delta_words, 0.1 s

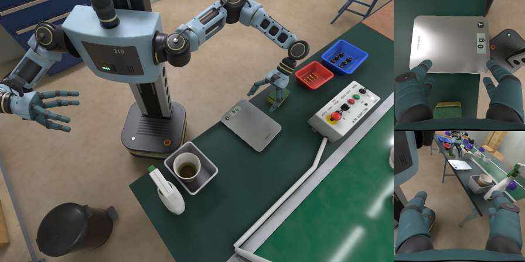R -384 504 327, 92 39 10, 23 -30 -93, 112, tips 19 -66 131, 19 66 131, -19 66 131, -19 -66 131. L 288 651 483, -39 83 -39, -71 0 71, 96, tips 19 56 131, 19 -56 131, -19 -56 131, -19 56 131. Camera 723, 2 89 46, 100 -2 0

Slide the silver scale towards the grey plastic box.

R right 0 tipaway 0 L right 3 down 1 away 5 tipaway 0 open 1t500500500i500500501m500500500r500500500
